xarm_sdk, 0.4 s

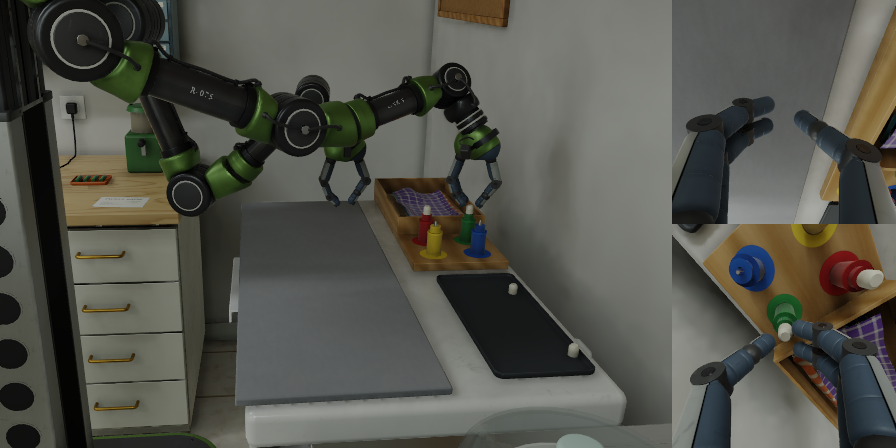R 779 2 112, -1 0 -100, -87 50 1, 16, tips 0 -17 146, 12 16 147, -12 16 147. L 530 122 80, 0 0 -100, 100 1 0, 19, tips 0 18 145, 12 -17 146, -12 -17 146. Base. Camera 342 -1245 513, 12 93 -34, 99 -12 2
right.set_servo_cartesian([778.9, 2.3, 111.7, 179.6, 0.0, -120.1])
right.set_gripper_position(106)
right.move_thumb(0.0, -17.0, 145.9)
right.move_index(11.5, 15.9, 147.0)
right.move_middle(-11.5, 15.8, 146.6)
left.set_servo_cartesian([530.1, 122.1, 80.1, 179.9, 0.0, 90.7])
left.set_gripper_position(125)
left.move_thumb(0.0, 18.4, 145.0)
left.move_index(11.5, -17.3, 146.1)
left.move_middle(-11.5, -17.3, 146.1)
base.move(0.0, 0.0, 0.0)

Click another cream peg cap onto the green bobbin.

right.set_servo_cartesian([778.8, 2.0, 100.3, 179.7, 0.1, -120.1])
right.set_gripper_position(109)
right.move_thumb(0.0, -17.2, 145.9)
right.move_index(11.5, 16.3, 147.0)
right.move_middle(-11.5, 16.3, 147.0)
left.set_servo_cartesian([530.1, 122.2, 79.9, 179.9, -0.1, 90.7])
left.set_gripper_position(130)
left.move_thumb(0.0, 18.5, 145.0)
left.move_middle(-11.5, -17.3, 146.0)
